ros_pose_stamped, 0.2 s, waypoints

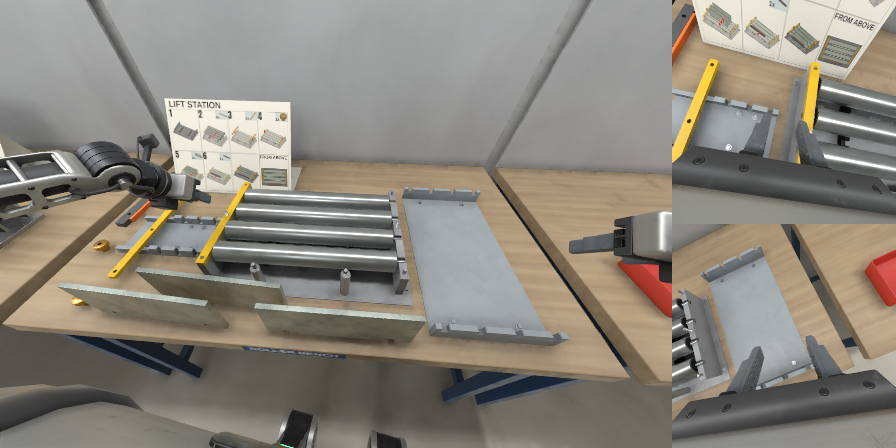R 400 -342 231, 55 -4 -83, -7 -100 0, 60. L 478 443 144, 60 7 -80, 13 -99 0, 36. Base. Head 11 46. Camera 119 16 502, 68 14 -72, 20 -98 0
right_pose: {position: {x: 0.4001, y: -0.3418, z: 0.2311}, orientation: {x: 0.957, y: -0.036, z: 0.287, w: 0.010}}
right_gripper: {position: 0.0595}
left_pose: {position: {x: 0.4781, y: 0.4433, z: 0.1441}, orientation: {x: -0.946, y: -0.060, z: -0.319, w: 0.018}}
left_gripper: {position: 0.0357}
base: {forward: 0.0000, left: 0.0000, turn_left: 0.000}
head: {pan: 0.200, tilt: 0.801}

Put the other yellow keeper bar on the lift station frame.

right_pose: {position: {x: 0.4001, y: -0.3418, z: 0.2310}, orientation: {x: 0.957, y: -0.032, z: 0.289, w: 0.009}}
left_pose: {position: {x: 0.4500, y: 0.5756, z: 0.1013}, orientation: {x: -0.946, y: -0.060, z: -0.319, w: 0.019}}
